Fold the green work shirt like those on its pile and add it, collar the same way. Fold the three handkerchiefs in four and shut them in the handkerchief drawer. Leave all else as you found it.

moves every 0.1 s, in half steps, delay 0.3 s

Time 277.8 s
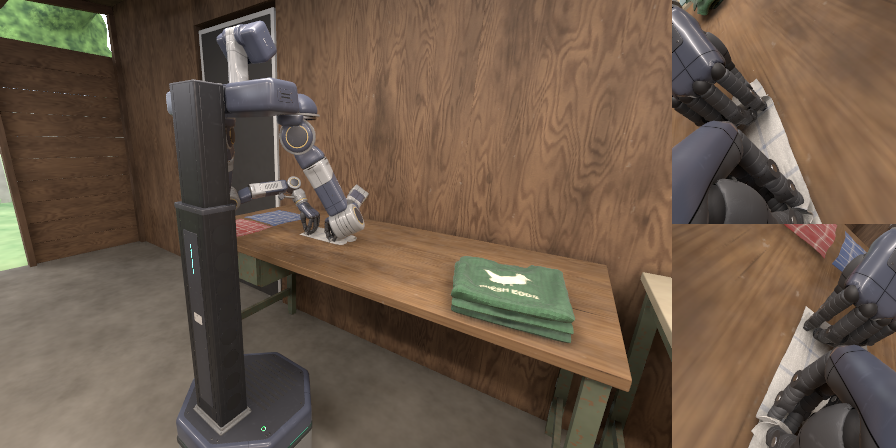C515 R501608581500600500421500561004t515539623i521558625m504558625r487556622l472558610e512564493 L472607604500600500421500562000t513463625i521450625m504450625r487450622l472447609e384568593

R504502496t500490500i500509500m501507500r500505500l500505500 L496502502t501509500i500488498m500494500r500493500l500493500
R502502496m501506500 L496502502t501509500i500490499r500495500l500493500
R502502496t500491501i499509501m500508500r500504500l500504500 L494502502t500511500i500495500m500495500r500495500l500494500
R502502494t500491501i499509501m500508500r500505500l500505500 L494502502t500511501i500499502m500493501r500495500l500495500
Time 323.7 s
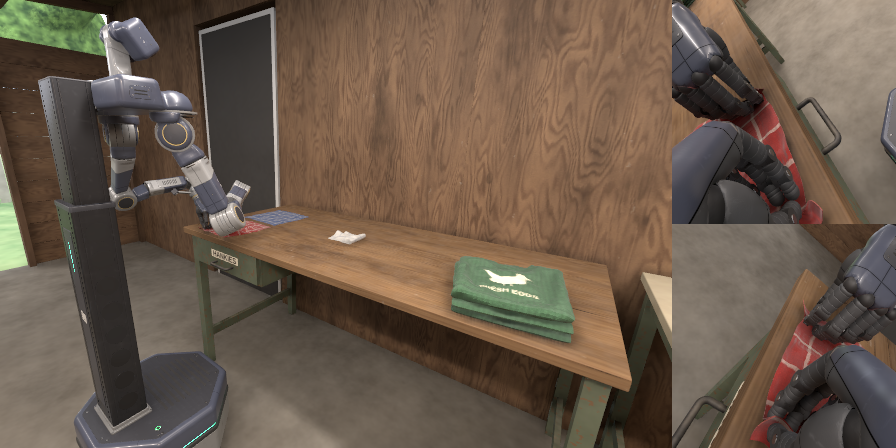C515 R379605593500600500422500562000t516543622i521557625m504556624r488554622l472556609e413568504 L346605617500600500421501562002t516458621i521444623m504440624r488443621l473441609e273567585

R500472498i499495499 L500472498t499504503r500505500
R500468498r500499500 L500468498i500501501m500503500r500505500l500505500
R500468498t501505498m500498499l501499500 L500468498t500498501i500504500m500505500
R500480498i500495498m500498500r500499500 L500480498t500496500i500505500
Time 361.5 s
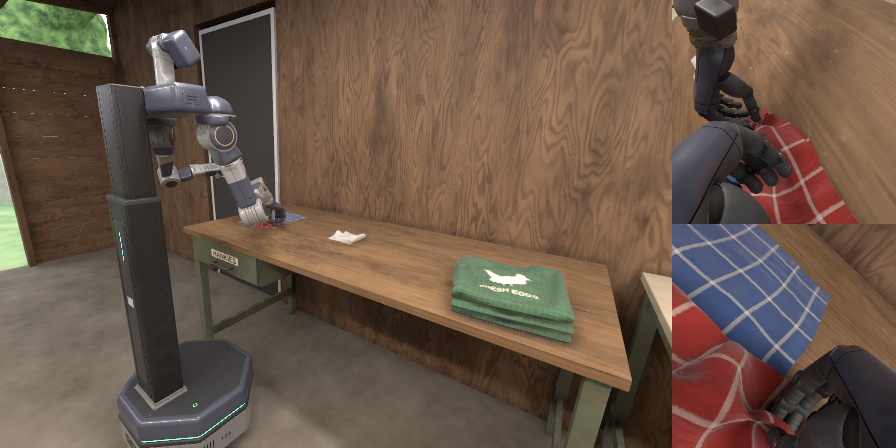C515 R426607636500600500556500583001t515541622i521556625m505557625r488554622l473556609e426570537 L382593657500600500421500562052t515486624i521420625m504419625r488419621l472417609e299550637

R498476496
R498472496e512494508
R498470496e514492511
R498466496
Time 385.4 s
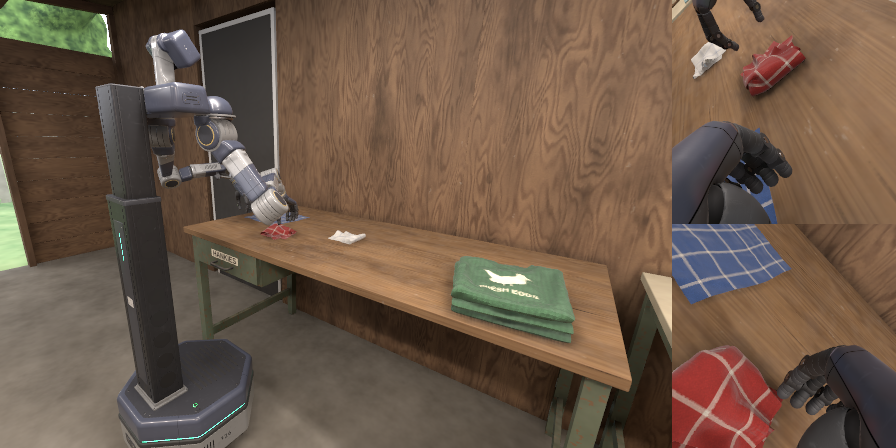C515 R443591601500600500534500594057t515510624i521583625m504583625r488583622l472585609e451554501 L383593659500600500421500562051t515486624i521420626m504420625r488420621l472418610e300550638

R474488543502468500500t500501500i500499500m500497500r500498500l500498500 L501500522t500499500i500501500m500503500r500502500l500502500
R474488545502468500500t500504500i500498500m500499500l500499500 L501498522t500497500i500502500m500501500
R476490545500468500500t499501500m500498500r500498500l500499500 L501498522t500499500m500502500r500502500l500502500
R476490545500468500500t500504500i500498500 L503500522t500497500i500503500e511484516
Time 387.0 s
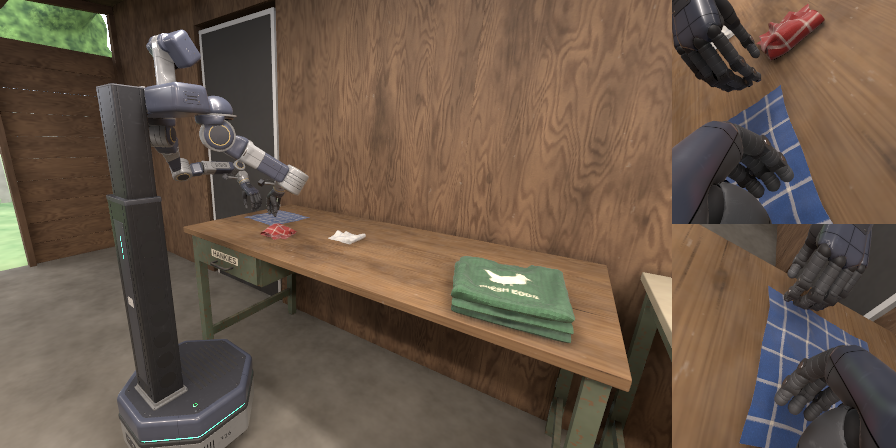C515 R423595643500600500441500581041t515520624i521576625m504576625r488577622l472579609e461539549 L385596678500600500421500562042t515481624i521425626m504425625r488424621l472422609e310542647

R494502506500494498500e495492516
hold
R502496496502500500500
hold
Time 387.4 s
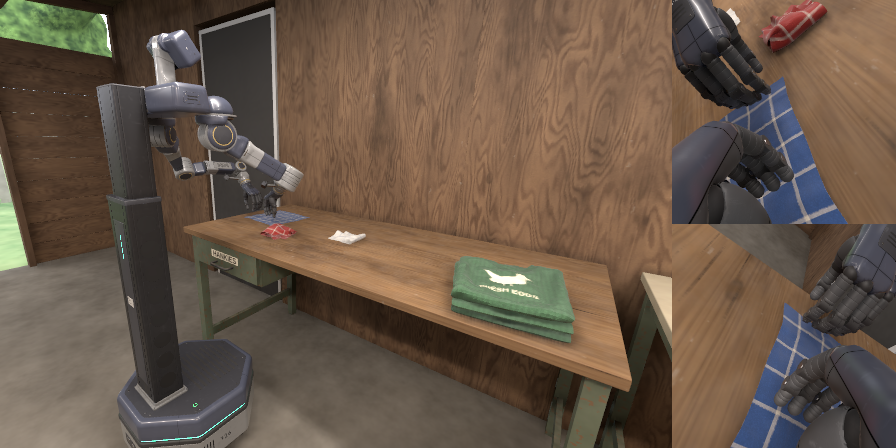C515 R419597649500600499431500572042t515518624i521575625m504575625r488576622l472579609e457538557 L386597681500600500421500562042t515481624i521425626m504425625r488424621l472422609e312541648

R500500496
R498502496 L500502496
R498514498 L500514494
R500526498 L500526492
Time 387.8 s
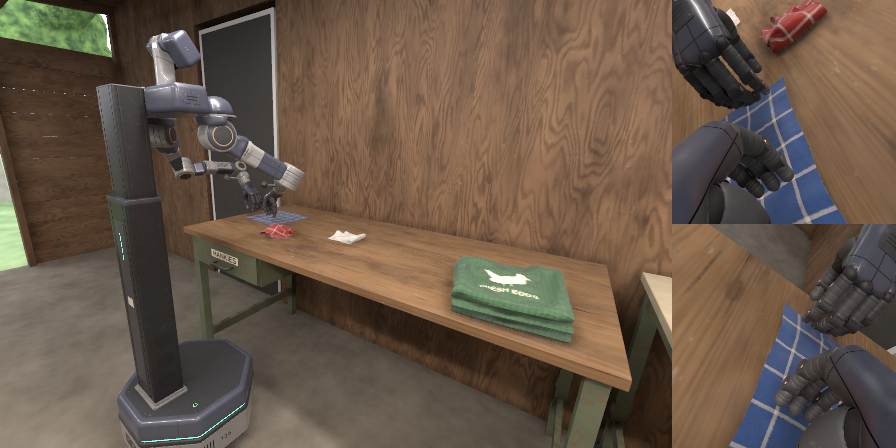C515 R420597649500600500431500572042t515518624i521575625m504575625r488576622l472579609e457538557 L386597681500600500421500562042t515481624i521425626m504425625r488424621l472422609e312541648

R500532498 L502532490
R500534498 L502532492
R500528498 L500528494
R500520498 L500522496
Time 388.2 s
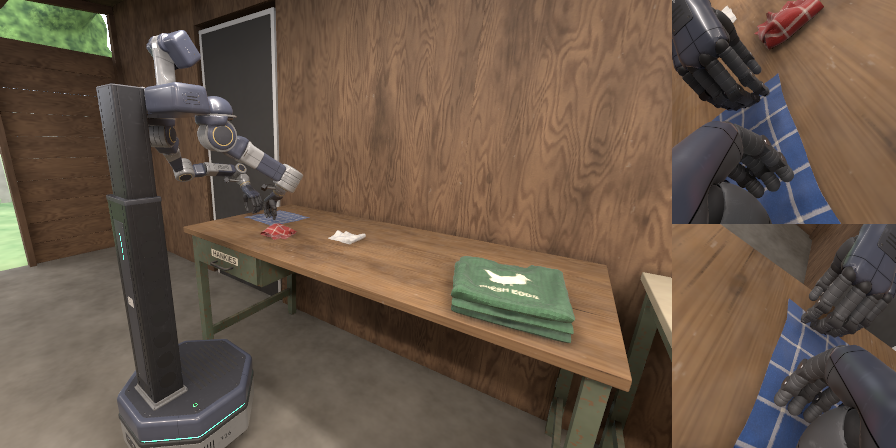C515 R420602649500600500431500572042t515518624i521575625m504575625r488576622l472579609e455540557 L386602680500600500421500562042t515481624i521425626m504425625r488424621l472422609e313544646

R498516498 L500516496
R498512498 L500510498
R500506498 L498506498
Rt500501500
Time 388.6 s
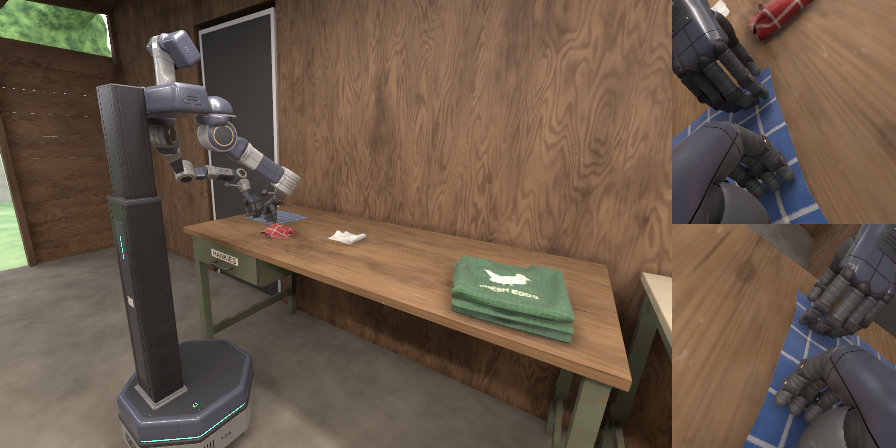C515 R419608649500600500431500572042t515518624i521575625m504575625r488576622l472579609e453542557 L386608679500600500421500562042t515481624i521425625m504425625r488424621l472422609e314545645

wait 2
Rt500503500i500499500r500494500l500493500 L500504498t500497500i500502500m500501500r500507500l500506500
R500504498t501506500i500497500m500499500 Lt500494500i500503500
R498504500 L500504496m500502500
Rm500498500r500498500 L500504496i500504500r500502500l501503500
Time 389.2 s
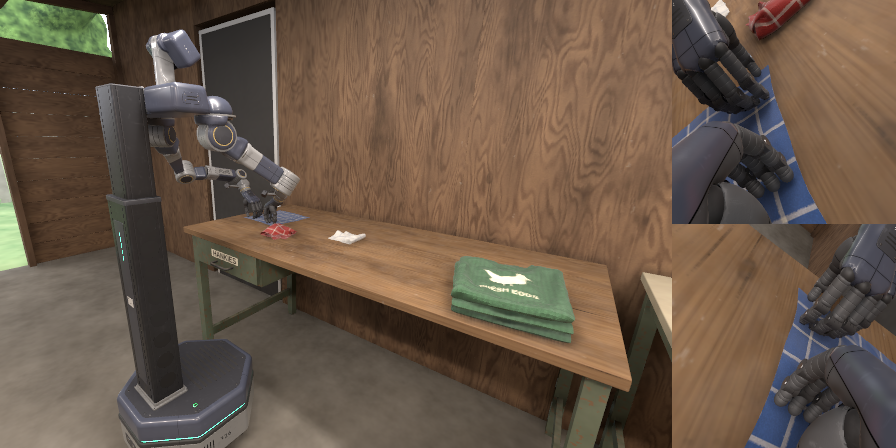C515 R419608649500600500431500572042t515518624i521575625m504575625r488575622l472578609e453542558 L386608679501600500421500562042t515481624i521425625m504425625r488424621l472422609e314545645

Rt500505499i500498500m500498500r500498500l501498500 L500506496t501496500m500503500r500502500l500503500
R498506498t500505499i500497500m500498500r500498500 L500506496t501496499i500504499r500502500l500503500
R498506500m500498500r500498500l500498500 L500506496i500504499m500503499r500503500
Rt500503500i500497500m500498500r500498500l500498500 Lt500497500i500504500m500502500l500502500
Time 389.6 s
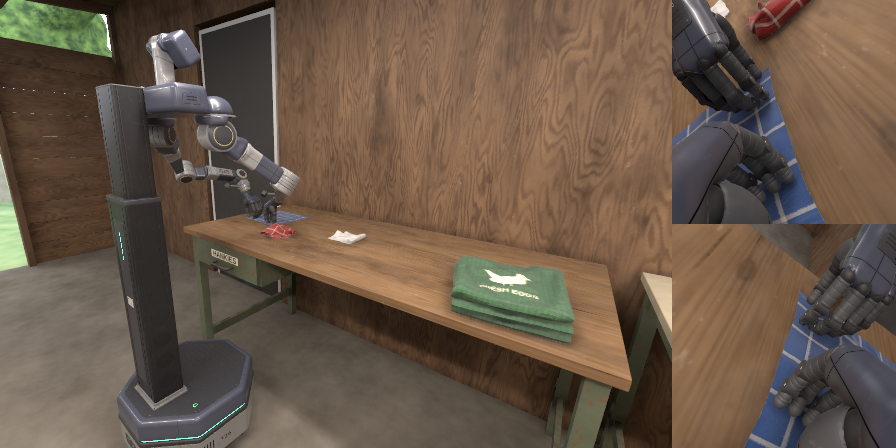C515 R419608649500600500431500572036t515522624i521572625m504573625r488569622l472571609e453542558 L387608679501600500421500562034t515476624i521427625m504427625r488431621l472429610e314545645

R498504498t500503500m500498500l500498500 L500504498t500498500
Ri500498500m500498500r500498500l500498500 L500504498
R498504498t500503500i500497500m500498500r500498500l500498500 L500504498t500497500i500504500m500502500r500502500l500502500
R498504500m500498500l500498500 L500504496e502494504
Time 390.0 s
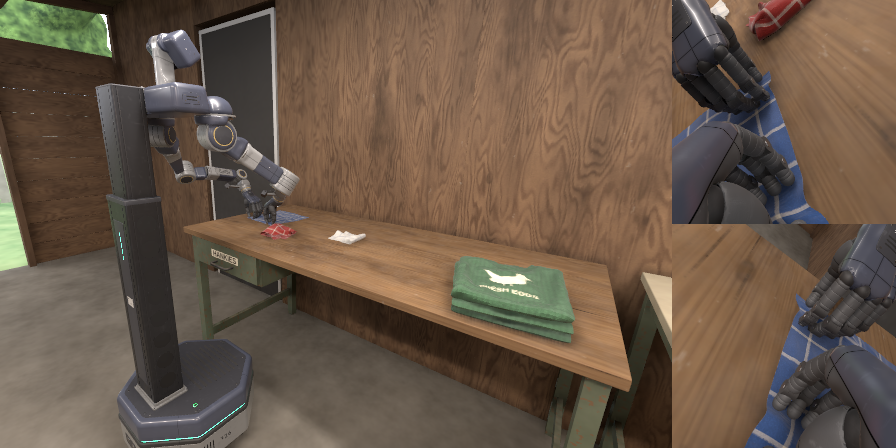C515 R419608650500600501431499572029t515526624i521570625m504571625r488567622l472569609e452543558 L387608679501600500421501562028t515473624i521430625m504430625r488434621l472432610e315546645

Rt500503500m500498500r500498500l500498500 Lm500502500r500502500l500502500
Rt500503500i500497500m500498500r500498500l500498500 Lt500497499i500504499m500502500r500502500l501502500
Rm500498500r500498500l500498500 Lm500502500r500502500l501502500
Rt500503500i500497500m500497500r500498500l500498500 Ll500502500
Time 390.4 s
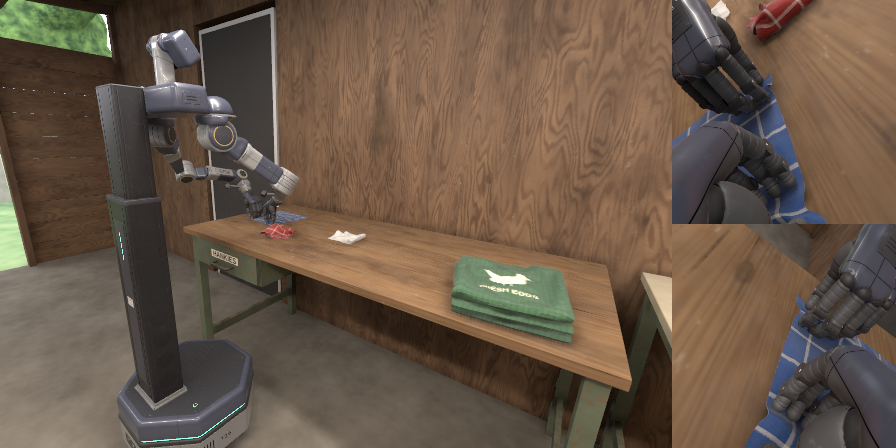C515 R418608650500600501431499572025t515528624i521567625m504569625r488565622l472567609e452542559 L388608678501600500422501562024t516471624i521432625m504432625r488436621l472434610e315545646

Ri500496499r500498500l500498500 L498504498
Rt500503499m500497499r500498500l500498500
Ri500496499r500498500l500498500
Rt500501500i500498500m500497500
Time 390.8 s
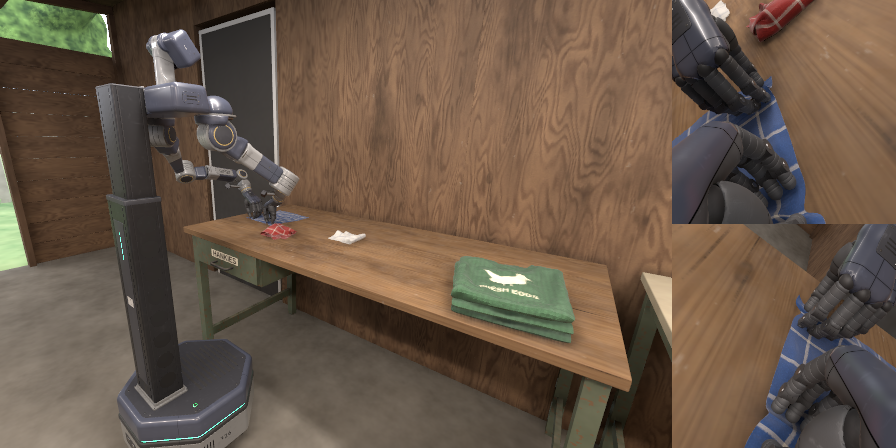C515 R418608650499600501431499572021t515531624i521566626m504567625r488562622l472564609e452542559 L388608678501600500421501562020t516468623i521433625m504434625r488438621l472436610e315545646

Lm500501500
Li500503500r500501500
Rr500499500l500499500
R500504496t500504499i500497499m500496499 Lt500497500i500504500
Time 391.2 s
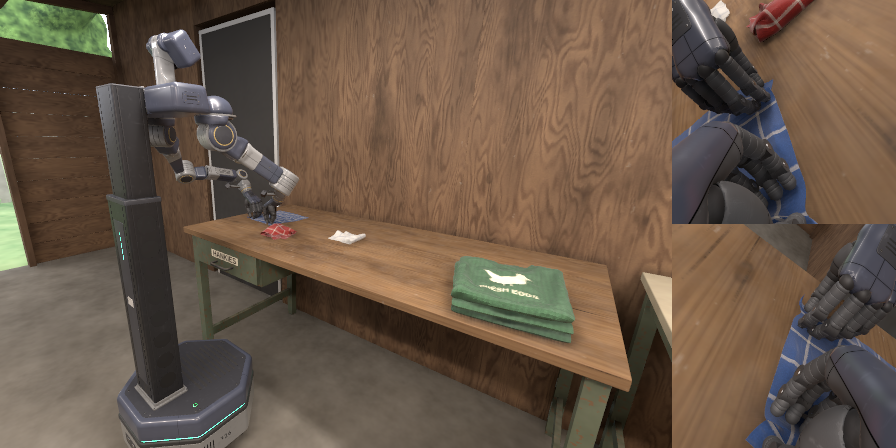C515 R418608651499600501431499572017t515533623i521563625m504566625r488560622l472562609e452542559 L388608678501600500421501562020t516468623i521433625m504434625r488438621l472436610e314545646

L498504500t500496499i500505499m500502499
R500504498t500504499i500497499r500499500 L498504498m500502500l500501500
Rm500497500l500499500 L498504498t500497500i500505499r500501500l500502500
R500502498i500497500 L498504498
Rt500501500 L500502498i500505499m500501500r500501500
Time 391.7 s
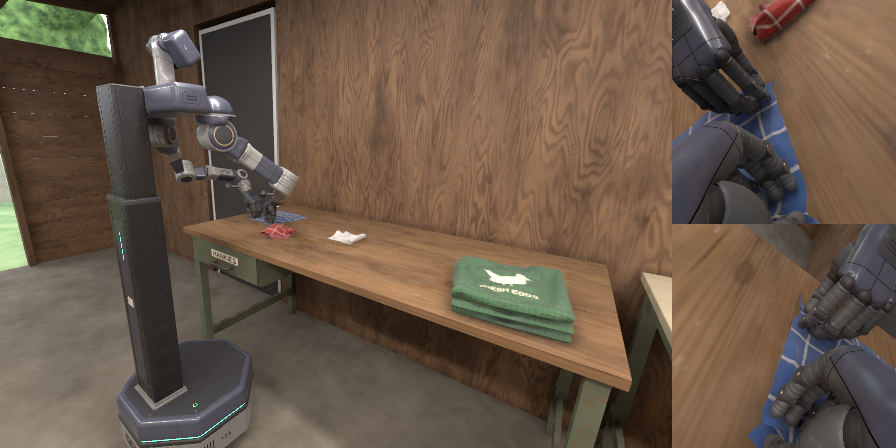C515 R418608651500600501431499572012t515536623i521562625m504564625r488559622l472561609e452542559 L388608678501600500421501562016t516465622i521434625m504436624r488439621l472436610e315545646

R500502498t500502500i500498500m500498500r500499500l501499500 Lt500498499i500505499m500502499r500502500l500501500
Ri500498500m500498500r500498500 L500504498i500505499l500501500
R500502498t500502500i500498500m500498500l500498500 L500502496
Ri500498500m500498500r500498500 Lt500499500m500501500
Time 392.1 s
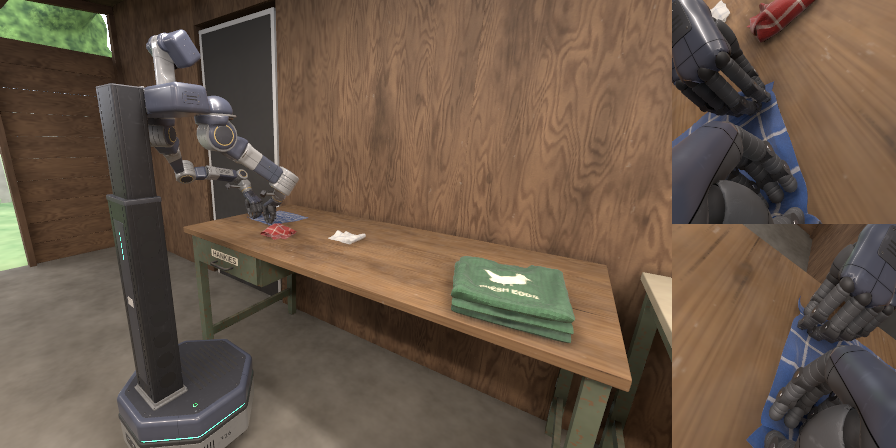C515 R417608651500600501431499572008t515537622i521560625m504562625r488558622l472560609e451542559 L388608678501600500421501562012t516464623i521437625m504437625r488440621l472438610e315545645

Rt500502499i500497499m500497499l500498500
Rr500498500
Rt500502500l500499500 Lr500501500l501501500
Rm500498500 Lt500498500i500503500
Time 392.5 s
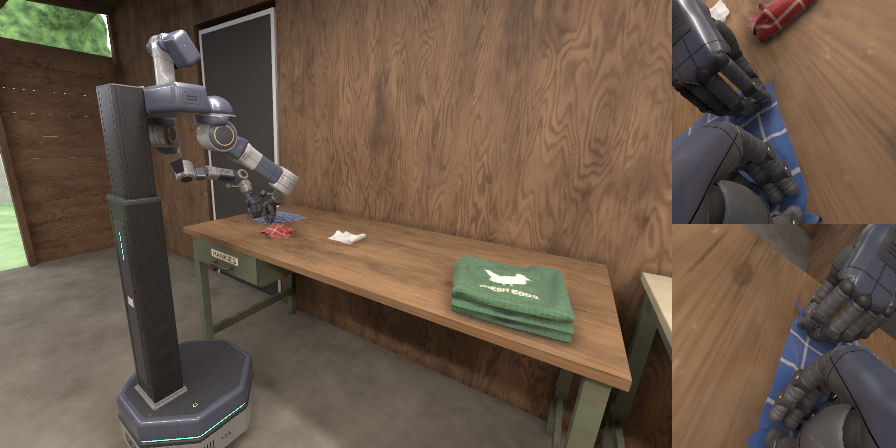C515 R417608651500600501431499572004t516540622i521558624m504560625r488555622l472557609e451542560 L389608677500600500421500562009t516463622i521439624m504439624r488441621l472439610e315545645

R502502496
Rl500499500
Rt500502499i500497500m500497500 Li500503499m500501500r500501500l500501500
Rr500499500 Lt500498499i500504499
Lm500501500l500501500
Rt500503499l500499500
R502504496m500497499
Ri500497499 Lt500499500
Rr500499500
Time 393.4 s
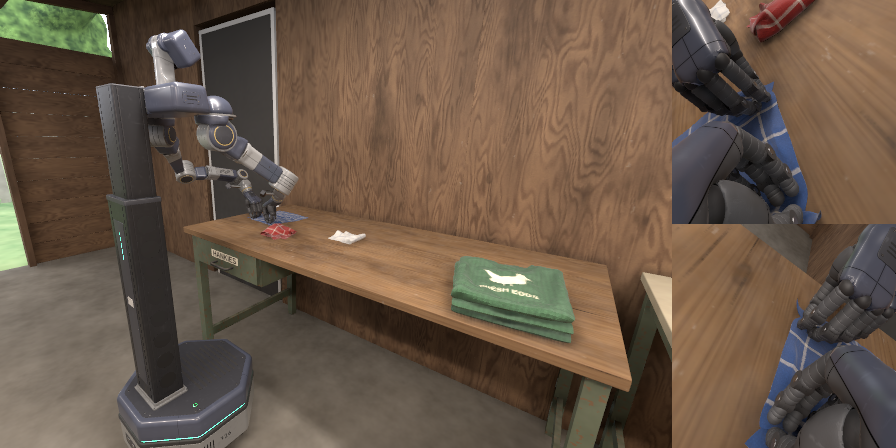C515 R417608651500600501431499572002t516540622i521556625m504559625r488554622l472555609e451542560 L389608677501600500421500562006t516461622i521440625m504440624r488443621l473441610e315545645

hold
Lm500501500r500501500l500501500
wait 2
R502502496t500505499 L498502498t500497499i500504499
Ri499496499m500497499 Lt500496499i500505499m500501500
R502500496t501506498 L498500498t500496499
Rt501506498i500495499m500496499l500499500
R502500496t501506498r500499500 L500498498t500498500i500503499m500501500r500501500l500501500
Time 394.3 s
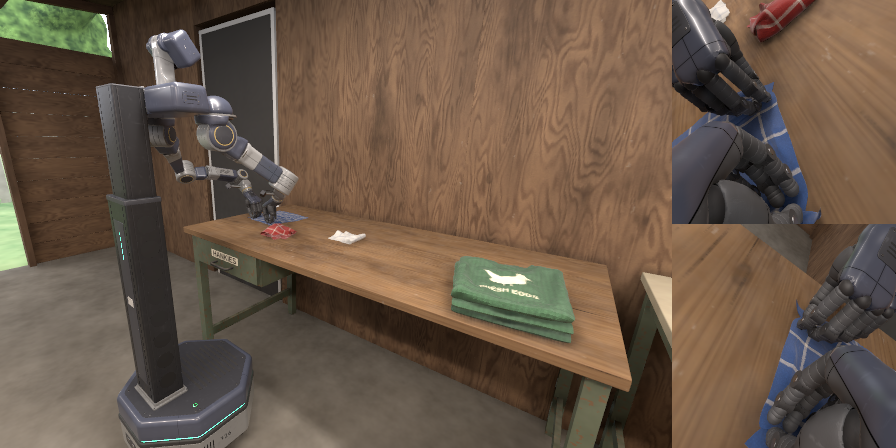C515 R417608652500600501431499572002t515540623i521556625m504558625r488553622l472555609e451542560 L389608677500600500421500562005t516460622i521440625m504441624r488444621l473442609e315545645

R500498496i500495498 L500496496t500498500
R500496496t500504499m500498500l501499500 L500494496m500501500r500502500
R500494496r500499500 Li500502500m500502500l500501500
R500492496 L500492498t500498499
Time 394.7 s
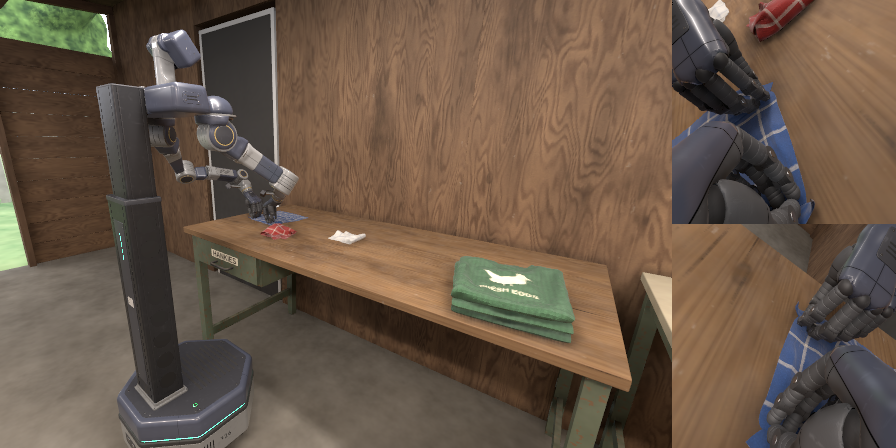C515 R417608651500600500431500572000t516544622i521554625m504555624r488552622l472554609e451542560 L389608678500600500421500562000t516457621i521445624m504442624r488445621l473443610e315545645

R500490498i499496499l500499500e506490504 L500490498i499503499l500501500
R500488498 L500488498t500497499m500501500r500501500l500502500
R500486498i500495499r500499500 L500486498
R500484498t501504499m500499500l500499500 L500482498t500505503i500499501m500501501r500503500l500504500
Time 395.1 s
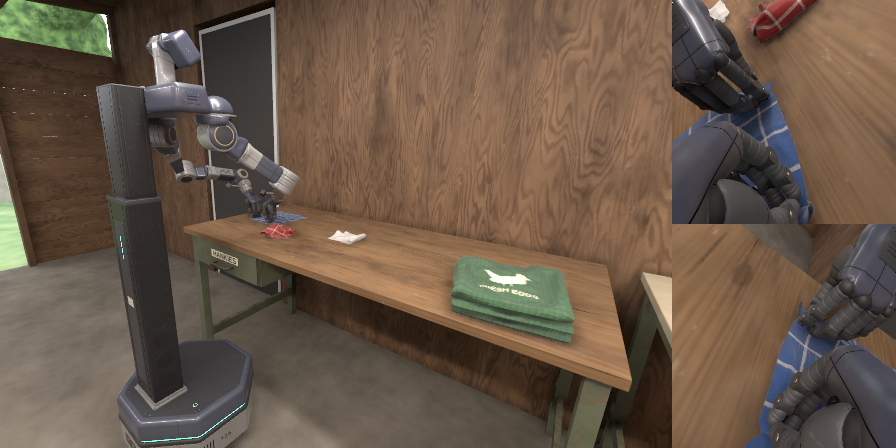C515 R417606651500600500431500572000t515545622i521554625m504554625r488551622l473553609e452541560 L389606677500600500421500562000t516456621i521445624m504444624r488446621l473444609e314545646

R500482498t500496503i500498501m500498501r500497500l500496500 L498482498t500504503i501501501m500503501r500504500l500506500
Rt500498503i500496501m500496501r500496500 L498488498t500502502r500504500
Ri500497500m500499500r500501500l500502500 Lt500497500i500503500m500504500r500504500
Rt501504499i500495498m500498499l500503500 Lt500496500i500504500m500505500
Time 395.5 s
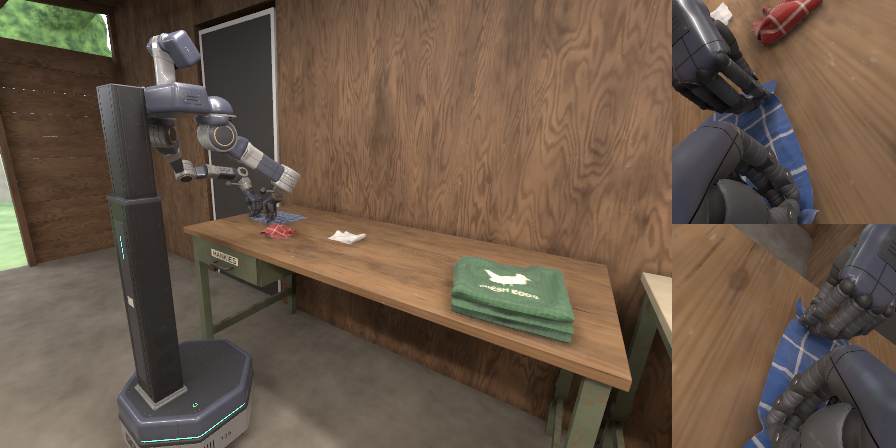C515 R417604651500600500431500572000t515544622i521554625m504553625r488550622l472552609e454540560 L389604677500600500421500562000t515458623i520445625m504445625r488448621l472447610e313544646

R498498496t501504499i500497499 Lm500502500r499500500l500499500
Lt500496498i500502499r500497500l500496500
Rm500499500 Lt500495498i499502499m500501499
Rt501504499
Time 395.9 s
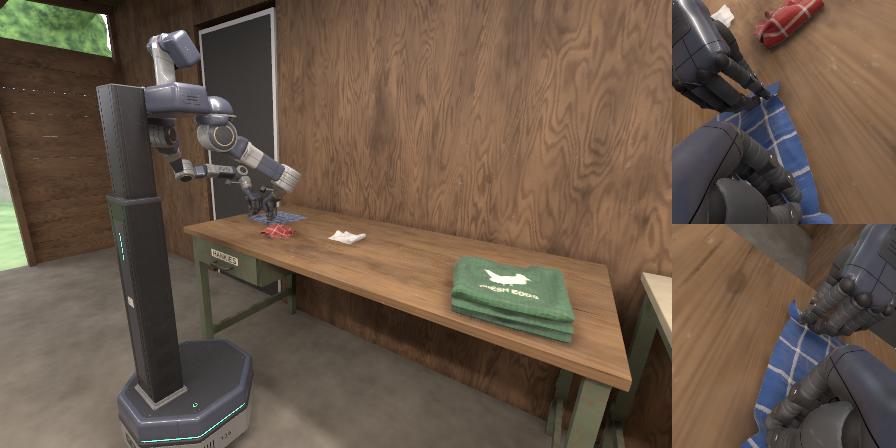C515 R417603651500600500431500572000t514541625i521550625m504551625r488550622l472552609e454540560 L388603678500600500421500562000t515458625i521447626m504450626r488453622l472451610e313544646

Li500503499r500499500
R500496498t501502499i500503501m500501500r499502500l500502500 L498496498t501498500i500501500m500499500r500498500l500498500
R500496496t501500499i500503500m500502500r500503500l500503500 Lt500502500i500499500m500496500r500496500l500496500
R500496496t501493500i500509500m500510501r500508500l500508500 L498496498t500508500i500493500m500490500r500491500l500493500
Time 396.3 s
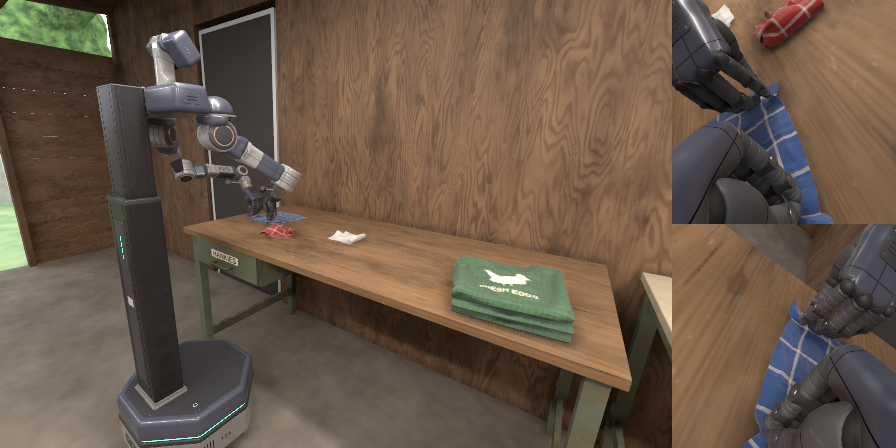C515 R417603651500600500431500572000t514541625i521550626m504550625r488551622l472553609e454540560 L388603678500600500421500562000t515458624i521447625m504450625r488449622l472447610e313544646

R502496496t500497500i500505500m500504500r500503500l500503500 L498496498t500504500i500497500m500496500r500496500l500496500
R502496496t500491500i500510500m500509500r500509500l500508500 L498496498t500510500i500492500m500491500r500491500l499491500
R500496496t500497500i500502500m500502500r500503500l500503500 L498496498t500505500i500497500m500497500r500496500l500495500
R500496496t500491500i500508500m500509500r500509500l500509500 L498494498t500509500i500492500m500492500r500492500l500492500
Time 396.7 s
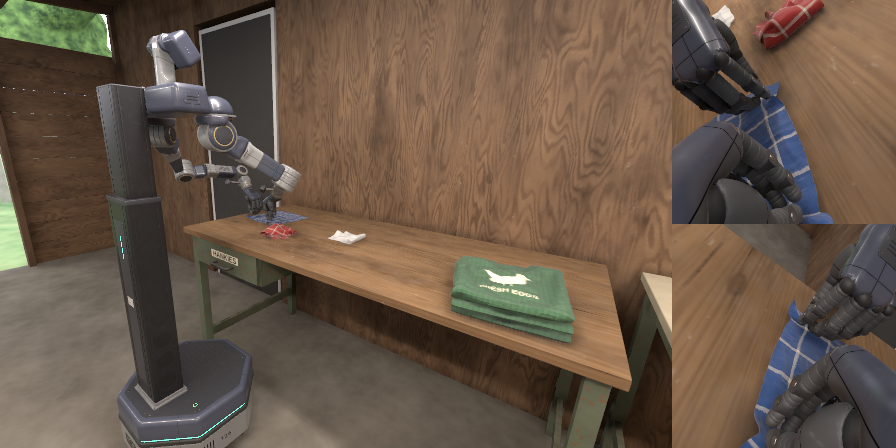C515 R417602651500600500431500572005t515537625i521557626m504557626r488557622l472559609e454539559 L388602678500600500421500562006t515463624i521443625m504442625r488442621l472441609e313544646

R502496496t500497500i500502500m500502500r500503500l500503500 Lt500503500i500497500m500497500r500497500l501497500
R502496496t500492500i500508500m500508500r500508500l501508500 L498496498t500507500i500493500m500493500r500493500l500493500
R500496496t500498500i500502500m500502500r500502500l501502500 L498496498t500503500i500497500m500497500r500497500l500497500
R500496496t500492500i500507500m500508500r500507500l500508500 L498496498t500507500i500493500m500493500r500493500l500493500
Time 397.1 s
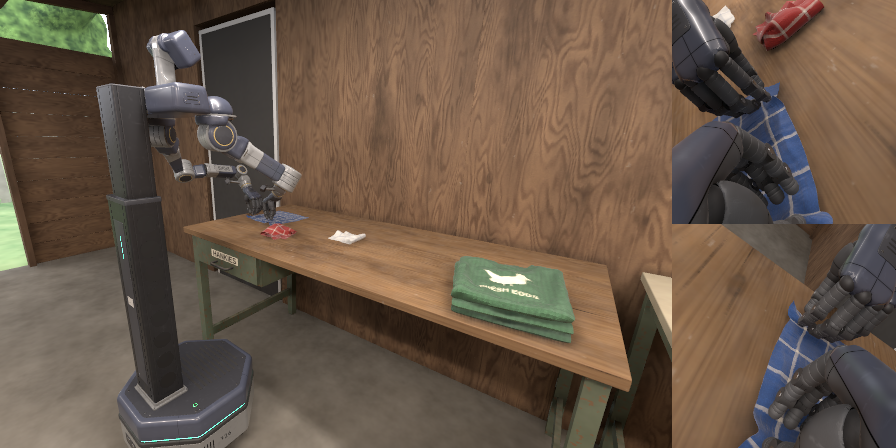C515 R418602651500600500431500572019t515530625i521564626m504564626r488564622l472566610e454539559 L388601678500600500421500562020t515471624i521436626m504436625r488435621l472433610e313544646

R502496494t500498500i500502500m500502500r500502500l500502500 L498496498t500503500i500497500m500497500r500497500l500497500
R502496494t500492500i500507500m500507500r500508500l500508500 L498496498t500507500i500493500m500493500r500493500l500493500
R500496496 L498496498
L498496498
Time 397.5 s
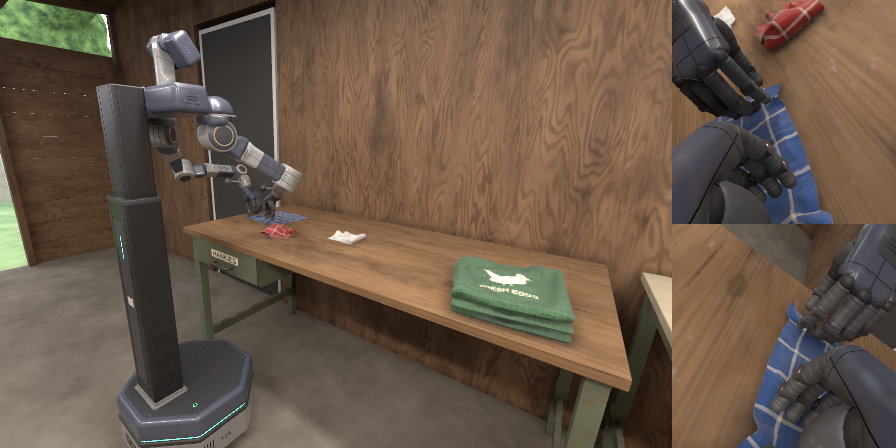C515 R418601650500600500431500572031t515524625i522570626m504570626r488570622l472572610e455539559 L387601678500600500421500562032t515477624i521430626m504429625r488429622l472427610e312544646

Lm500499500r500499500
hold
hold
R498506498
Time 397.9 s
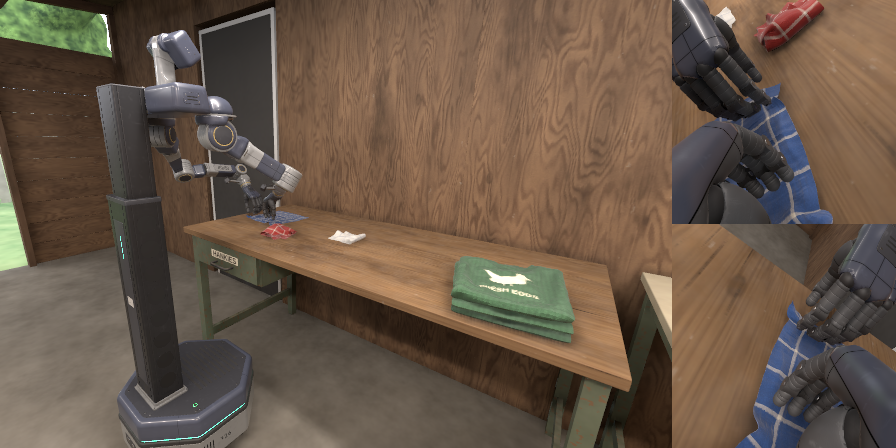C515 R418601650500600500431500572041t515518625i522575626m504575626r488576622l473578610e455539558 L387601678500600500421500562042t514482624i521425626m504424625r488424622l472422610e312544646

R498514500
R496516502
R496516500
R498518498
R500518498
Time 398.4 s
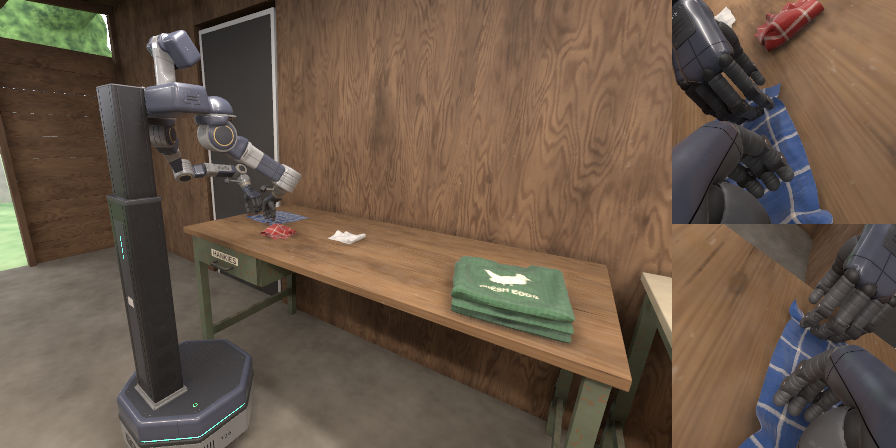C515 R417604651500600500431500572042t515518625i522575626m504575626r488576622l473578610e454540559 L387601678500600500421500562042t514482624i521425626m504424625r488424622l472422610e312544646

R500514498
R500512498
hold
Rm500501500
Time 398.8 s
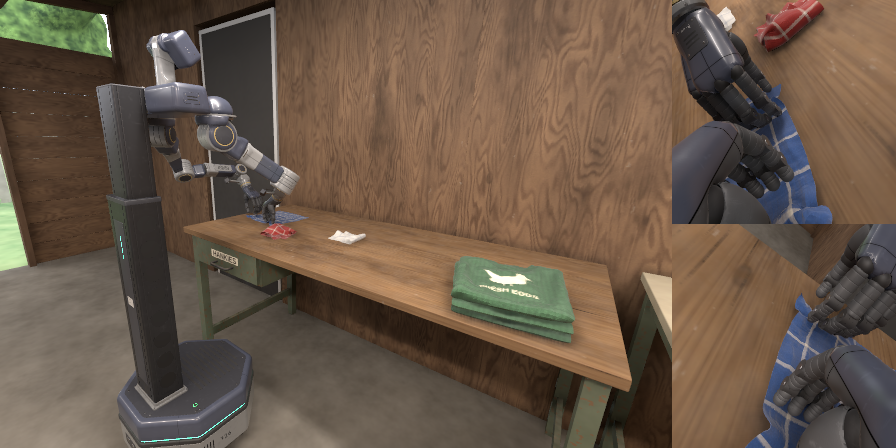C515 R417607651500600500431500572042t515518625i522575626m504575626r488576622l473578610e452542559 L387601678500600500421500562042t514482624i521425626m504424625r488424622l472422610e312544646

Ri499501500
Ri499501499
Rt501502500i500498500m500499500r500496500l500498500
Rt501507499i500495499m500498499r500492500l500492500
hold
Rt500507499
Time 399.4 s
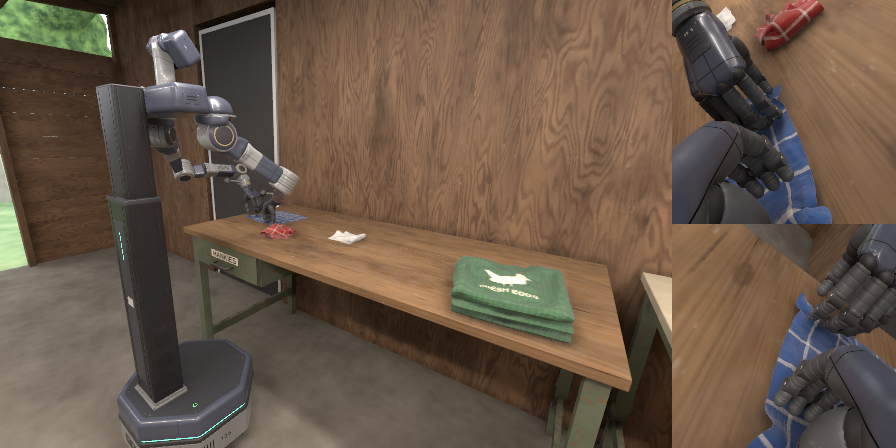C515 R417608651500600500431500572042t515518625i521575625m504575625r488575622l473578610e452542560 L387601678500600500421500562042t514482624i521425626m504424625r488424622l472422610e312544646

Rm500499500
Ri500499500r500499500
R498504498t500503500i500498500m500499500l500499500
Rm500499500r500499500
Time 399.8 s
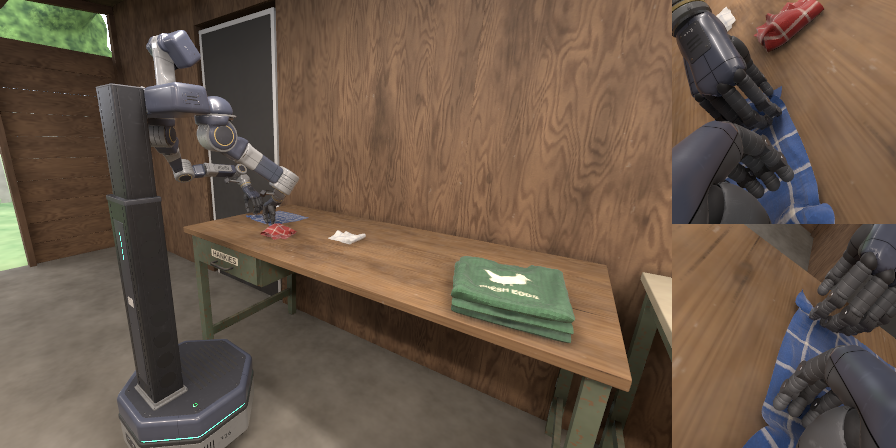C515 R418608651500600500431500572033t515524624i521570625m504573625r488568622l472570610e452542560 L387601678500600500421500562042t514482624i521425626m504424625r488424622l472422610e312544646

Rm500499500r500499500
Rt500503500i500498500m500498500r500498500l500498500
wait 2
Rt501503500i500498500m500499500r500499500l500499499
Rr500499500
